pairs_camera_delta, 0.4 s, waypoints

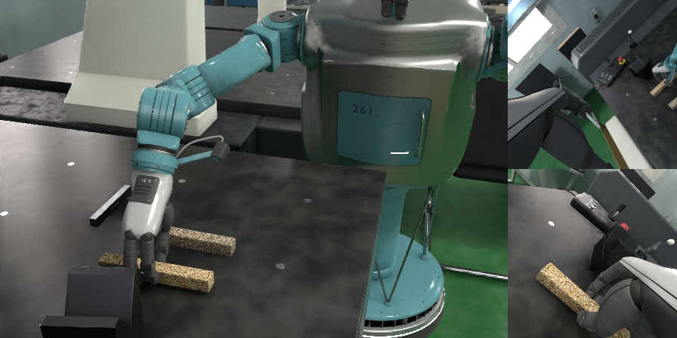R -141 141 749, 1 89 46, -28 45 -85, 17, tips 15 31 123, 21 62 125, 4 63 125. L 189 -226 701, 0 89 46, 29 -44 85, 96, tips 15 12 123, 21 -106 124, 4 -106 125. Camera 497, 0 -89 -46

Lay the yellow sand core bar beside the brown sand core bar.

R: position x=+0 y=+5 z=+3 rotation rx=-0.1 ry=-0.1 rz=+0.2 grip=-15 thumb thumb_x=+0 thumb_y=+8 thumb_z=-2 index index_x=+0 index_y=-6 index_z=-2 middle middle_x=+0 middle_y=-3 middle_z=-1 | L: position x=+0 y=+0 z=+0
